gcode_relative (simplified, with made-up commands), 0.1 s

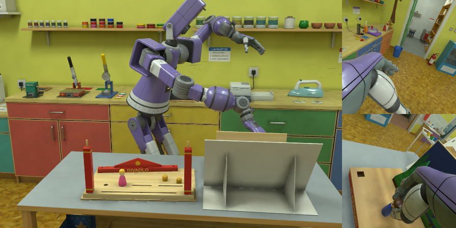R 680 -199 100, 0 -2 -100, 94 -33 1, 16, tips 14 29 124, 24 60 125, 6 60 126, -10 43 57. L 477 245 513, 64 -40 -65, -53 -85 0, 96, tips 15 12 123, 21 -106 124, 4 -106 125, -13 -107 122. Base. Camera 1197 -1731 704, -53 81 -27, 84 55 0

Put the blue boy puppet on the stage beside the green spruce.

T1 G91 G1 X-0.2 Y-0.2 Z-1.2 A0.0 B0.0 C0.0 S1.1
T1 M100 (thumb) 0.8 -1.6 0.9
T1 M100 (index) 0.7 0.9 -0.3
T1 M100 (middle) -0.7 1.3 1.2
